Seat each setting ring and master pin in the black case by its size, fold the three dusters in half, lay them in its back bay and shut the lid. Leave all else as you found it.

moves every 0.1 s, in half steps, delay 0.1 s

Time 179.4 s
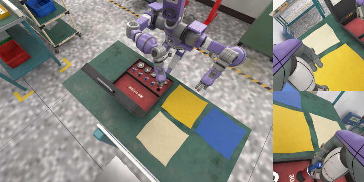C564 R542699366500600500519500402006t516535624i523556625m506555625r490543556e494658451 L601681351500600500566501575040t515481624i524426625m507426625r490460566e669673405

R502536498
R500518500
Rm499494498
hold
hold
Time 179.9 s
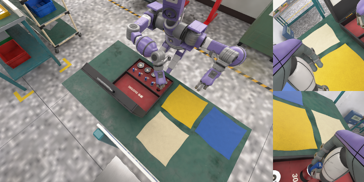C564 R542705365500600500519500402006t515535624i523556625m506555625r490543556e494661451 L601681351500600500566500575040t515481624i524426625m507426625r490460566e669673405

R498506500
R498512500500500498500
R496514501499500496500
R496512501497500496500
hold
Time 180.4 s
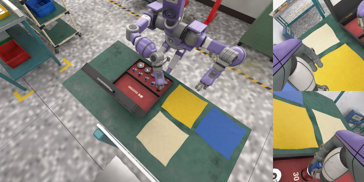C564 R542708365502600499519499402006t515535624i523556625m505555625r490543556e493663451 L601681351500600500566500575040t515481624i524426625m507426625r490460566e669673405

R500502500
hold
hold
hold
R500502500
R500504498
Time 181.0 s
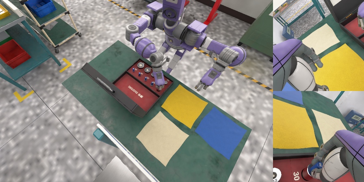C564 R542709365502600499519498402006t515535624i523556625m505555625r490543556e492664451 L601681351500600500566500575040t515481624i524426625m507426625r490460566e669673405

R500506498
R500504500
R500504500
R500506500
R500506500
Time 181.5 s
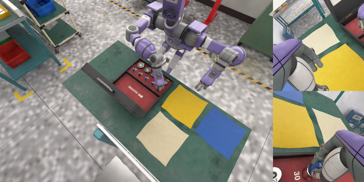C564 R542710365502600499519498402006t515535624i523556625m505555625r490543556e492665451 L601681351500600500566501575040t515481624i524426625m507426625r490460566e669673405

R500504500
R500506500
R500506500
R500506500
R500506500
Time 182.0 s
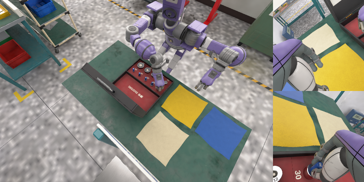C564 R542712365502600499519498402006t515535624i523556625m505555625r490543556e492666451 L601681351500600500566500575040t515481624i524426625m507426625r490460566e669673405

R500506500
R500504502
R500504502
R500506500
R500506500
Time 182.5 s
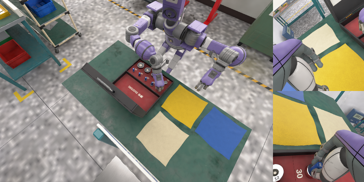C564 R542714365502600499519498402006t515535624i523556625m505555625r490543556e492667451 L601681351500600500566501575040t515481624i524426625m507426625r490460566e669673405

R500504500t500515495m500493497
R498504500
R498506498
R500498500
R500498500
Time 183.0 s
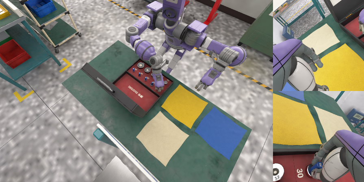C564 R542714365502600499519498402006t515535624i523556625m505555625r490543556e492667451 L601681351500600500566501575040t515481624i524426625m507426625r490460566e669673405

hold
hold
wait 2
R500500500t501511497i499494498m500496498
Rt500503499i500498499m500499499
Rt500499500i500501500m500501500
